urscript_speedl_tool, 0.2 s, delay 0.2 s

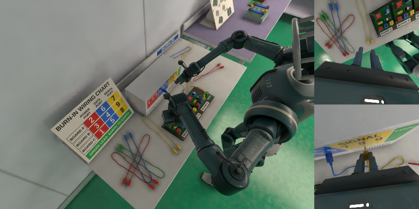R 149 949 853, -39 88 29, 60 0 80, 13. L 82 765 413, -3 100 8, 97 1 24, 22. Base. Camera 1055, 1 82 57, 100 -1 0

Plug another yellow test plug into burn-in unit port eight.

speedl(in_tool([0.019, -0.003, 0.010, 0.00, 0.00, 0.00]), a=5) # right
rq_move(255) # right
speedl(in_tool([0.000, 0.000, 0.000, 0.00, 0.00, 0.00]), a=5) # left
rq_move(203) # left
set_base([-0.002, 0.000, 0.00])
